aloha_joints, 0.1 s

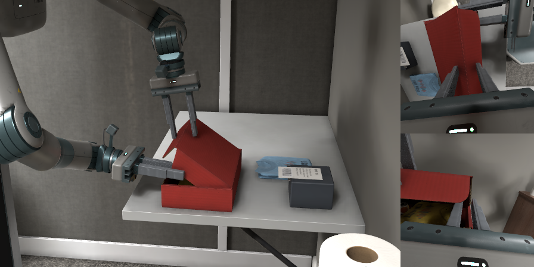R joints 28 29 -96 95 -58 -86 116, 555 -140 99, 99 -7 -10, -7 -100 -4, 22. L joints 58 16 -83 102 50 -92 -7, 544 -7 162, 16 0 -99, -99 0 -16, 47. Torso joints 898. Base. Camera 768 -1348 634, -13 94 -33, 99 13 0
[1.017, 0.277, -1.456, 1.776, 0.875, -1.606, -0.128, 0.37, 0.494, 0.501, -1.683, 1.663, -1.014, -1.504, 2.021, 0.17, 0.898, 0.000, 0.000, 0.000]

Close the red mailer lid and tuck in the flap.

[1.015, 0.277, -1.457, 1.774, 0.872, -1.604, -0.127, 0.36, 0.491, 0.505, -1.687, 1.667, -1.023, -1.502, 2.028, 0.17, 0.898, 0.000, 0.000, 0.000]
